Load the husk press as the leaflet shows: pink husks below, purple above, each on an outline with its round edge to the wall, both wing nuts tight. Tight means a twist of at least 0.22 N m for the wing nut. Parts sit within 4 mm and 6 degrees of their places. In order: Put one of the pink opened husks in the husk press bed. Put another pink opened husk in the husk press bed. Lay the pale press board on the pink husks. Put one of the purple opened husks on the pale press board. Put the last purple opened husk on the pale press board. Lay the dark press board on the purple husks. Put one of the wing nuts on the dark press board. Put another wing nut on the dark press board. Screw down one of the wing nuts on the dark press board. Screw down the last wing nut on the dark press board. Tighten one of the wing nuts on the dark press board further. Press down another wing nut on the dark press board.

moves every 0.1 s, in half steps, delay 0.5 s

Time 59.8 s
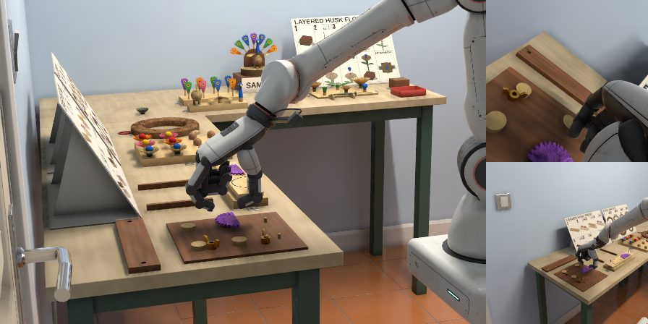C515 R489632644498600500403498476026t524533655i524600656m509561605r486557594l470556584e612521640

R502528500500504500500
R502520500
hold
R500502500
hold
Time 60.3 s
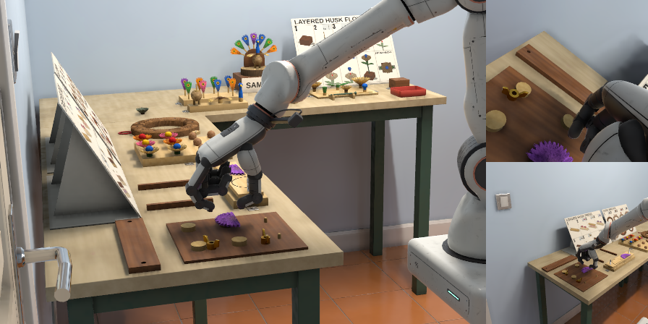C515 R489632644498600500403498477026t524533655i524600656m509561605r486557594l470556584e612521640

Rt500505500i500497500
Rt500507500i500495500
R502498500i500495500
Ri500495500
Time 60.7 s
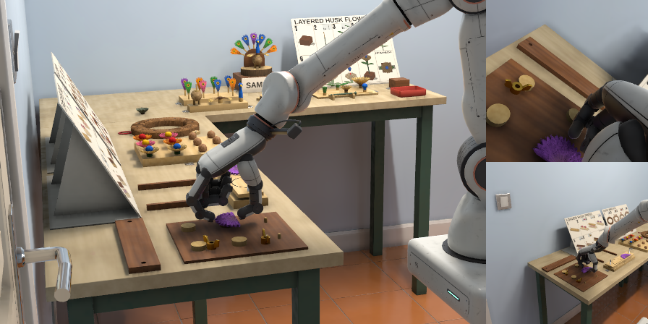C515 R489638644498600500402498479026t524533655i524600656m509561605r486557594l470556584e610522641

Rt500500499i500498499r500500499
Rt501502498i501496498m500500496r500500496l501501497
Rt501503498i501496498l501501496
Rt501505498i501495498m500500495r500500496
